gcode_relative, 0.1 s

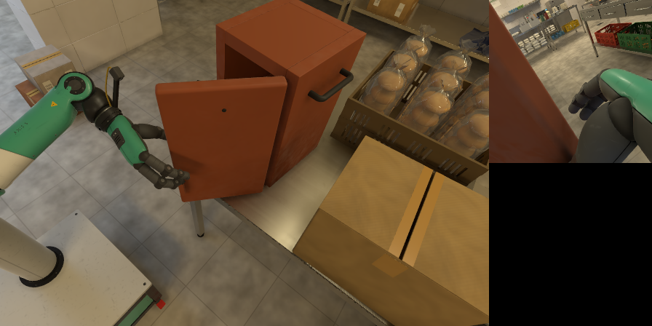R 279 454 265, 54 62 -57, 75 -66 -1, 90, tips 22 3 153, 30 113 155, 6 113 155. Camera 631 211 820, -32 49 -81, 78 62 7

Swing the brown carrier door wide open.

G91 G1 X17.2 Y-15.3 Z-0.1
